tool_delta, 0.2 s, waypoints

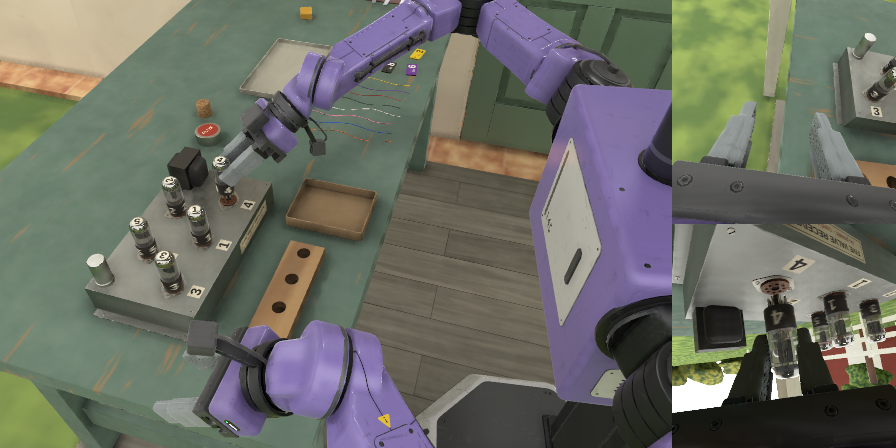R -181 581 683, -74 57 -35, 43 0 -90, 27. L -166 545 285, -78 57 25, 30 0 95, 54. Camera 697, 0 72 69, 100 0 0

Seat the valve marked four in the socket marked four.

R508500504501500500473 L500500500
